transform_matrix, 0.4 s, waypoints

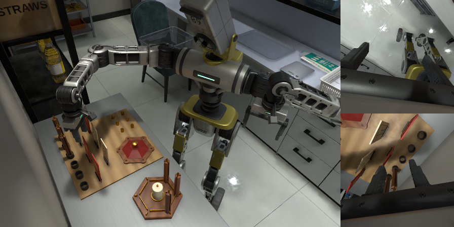R 498 -366 242, 0 1 -100, 94 35 0, 48. L 220 271 354, 0 0 -100, 0 -100 0, 110. Base. Camera 925 259 1010, -65 -33 -69, -48 88 3
right matrix: -0.346 0.938 -0.002 0.498 0.938 0.346 0.007 -0.366 0.007 0.000 -1.000 0.242; gripper: 0.048
left matrix: 1.000 0.001 0.000 0.220 0.001 -1.000 -0.001 0.271 0.000 0.001 -1.000 0.354; gripper: 0.110
base: 0.000 0.000 0.000

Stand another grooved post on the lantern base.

right matrix: -0.305 0.952 -0.001 0.504 0.952 0.305 0.001 -0.495 0.001 0.000 -1.000 0.204
left matrix: 1.000 0.001 0.000 0.220 0.001 -1.000 0.000 0.271 0.000 0.000 -1.000 0.354
